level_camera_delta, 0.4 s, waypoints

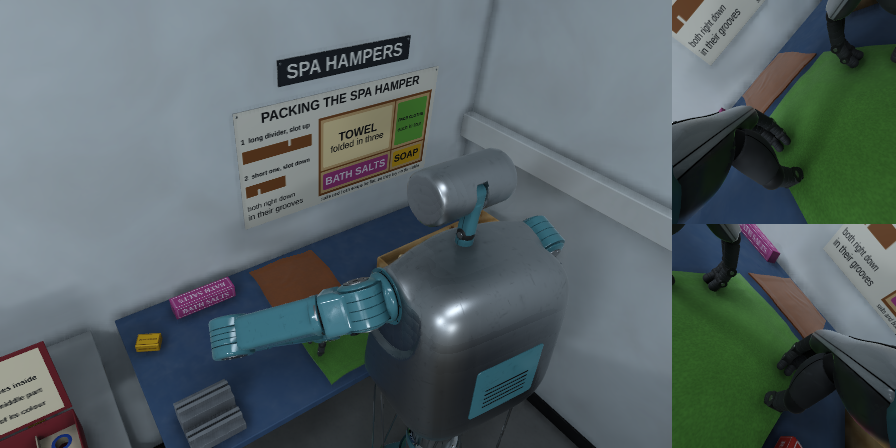R 127 1184 1077, 0 100 0, -68 0 73, 38, tips 15 20 125, 21 72 125, 4 72 125. L -33 1182 971, 0 100 0, 39 0 -92, 38, tips 15 -20 124, 21 -74 125, 4 -73 125. Base. Camera 1200, 1 60 80, 100 -2 0

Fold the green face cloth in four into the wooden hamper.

R501504500500499500485t500511498i500492499m500494499 L500503500500500500491t500494500i500505500m500504500 B500499500
